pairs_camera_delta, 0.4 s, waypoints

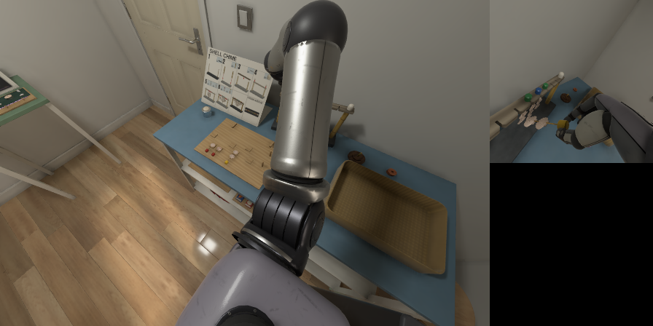R 221 -256 658, 19 25 95, 91 32 -26, 6, tips 14 25 104, 13 49 106, 6 37 57, -8 34 51. Base. Head -55 58. Camera 1490, 0 -53 -85

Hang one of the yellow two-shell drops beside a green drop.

position x=+20 y=-19 z=+57 rotation rx=-1.9 ry=-1.6 rz=+1.4 grip=-6 thumb thumb_x=+0 thumb_y=+6 thumb_z=-1 index index_x=+1 index_y=-7 index_z=-2 middle middle_x=+0 middle_y=+0 middle_z=+1 ring ring_x=+0 ring_y=+0 ring_z=+0 | base forward=+0 left=+0 turn_left=+0.0
